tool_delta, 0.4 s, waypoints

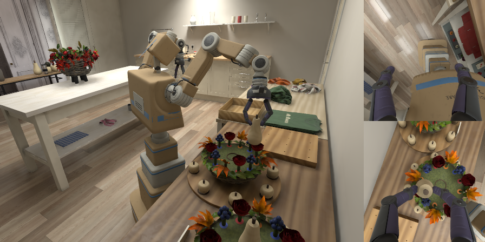R 292 365 759, -11 90 -42, -96 1 28, 28, tips 0 -21 146, 0 23 146. L -23 333 1472, 0 100 0, 49 0 -87, 126, tips 0 75 146, 0 -74 147. Base. Camera 648, -2 42 91, 100 4 0

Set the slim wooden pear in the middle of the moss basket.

R484575555486501526485t500510497i500484495 L500500500 B500500500
